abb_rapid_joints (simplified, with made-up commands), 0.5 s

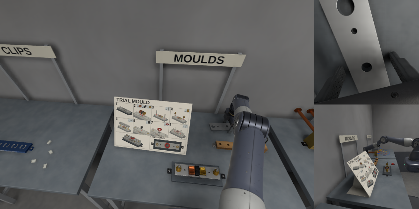R joints 11 87 22 0 72 -116, 720 -132 15, 0 0 -100, -97 -26 0, 80. Torso joints 586. Base. Camera 22 172 796, 70 17 -69, 24 -97 0
MoveAbsJ [11.4,86.6,21.6,0.3,71.7,-116.4], v10, fine, tool0;
g_MoveTo 80.4;
Set_torso [585.9];
Set_base [0.0,0.0,0.0];

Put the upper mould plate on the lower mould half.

MoveAbsJ [11.5,86.6,21.7,0.3,71.6,-116.4], v10, fine, tool0;
g_MoveTo 42.2;
Set_base [0.2,0.1,0.0];
